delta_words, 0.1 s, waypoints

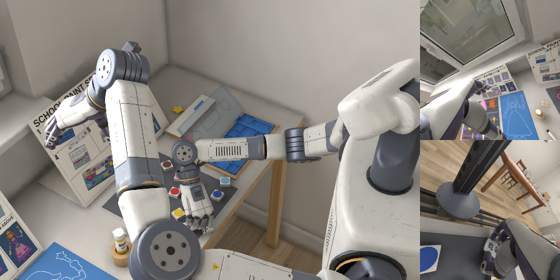R -43 1309 1018, -12 99 -7, 46 0 -89, 16, tips 17 25 107, 17 67 108, 6 45 64, -10 43 56, -21 42 51. L -251 792 828, 0 100 0, 98 0 -21, 96, tips 15 12 123, 21 -106 124, 4 -106 125, -13 -107 122, -28 -104 102. Base. Camera 1310, -1 69 72, 100 1 0

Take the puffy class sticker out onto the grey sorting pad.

R down 3 tipaway 0 close 15t501517493i503486493m500500500r500500500l500500501 L down 1 B500500500
